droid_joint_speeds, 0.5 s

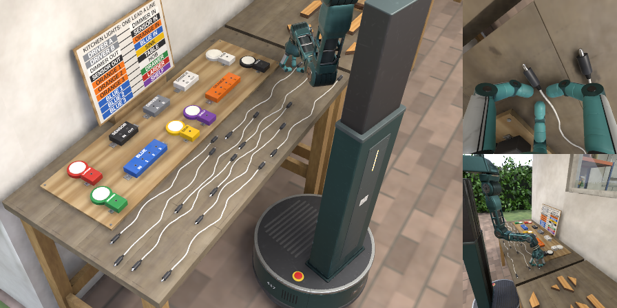R joints 32 1 97 -10 -58 -163, 389 -210 -1, 0 0 -100, -70 72 0, 24, tips 0 -21 136, 18 10 137, -18 10 137. Torso joints 787. Base. Camera -770 1224 1346, 51 -48 -71, -68 -74 1

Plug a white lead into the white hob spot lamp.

[0.00, 0.01, -0.05, 0.00, 0.03, 0.01, 0.83, 0.000, 0.000, 0.000, 0.000, 0.000, 0.000, 0.000, 0.000, 0.000, 0.000, 0.000, 0.000, 0.000]
